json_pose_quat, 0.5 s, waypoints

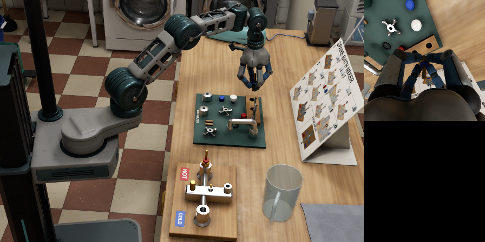R 701 218 118, 9 -7 -99, 99 9 8, 20, tips 0 -20 156, 19 0 157, 0 19 156, -20 0 157. Base. Camera 187 -1316 1221, 12 77 -63, 99 -13 3
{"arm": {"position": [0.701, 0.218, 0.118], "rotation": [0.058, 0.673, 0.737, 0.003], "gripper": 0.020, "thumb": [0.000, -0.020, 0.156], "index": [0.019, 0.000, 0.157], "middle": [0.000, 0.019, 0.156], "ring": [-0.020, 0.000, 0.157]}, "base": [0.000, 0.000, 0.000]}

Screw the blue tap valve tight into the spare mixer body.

{"arm": {"position": [0.654, 0.119, 0.160], "rotation": [0.269, 0.613, 0.743, 0.015], "gripper": 0.005, "thumb": [0.000, -0.008, 0.150], "index": [-0.002, -0.001, 0.145], "middle": [0.000, 0.001, 0.147], "ring": [0.001, -0.001, 0.146]}}
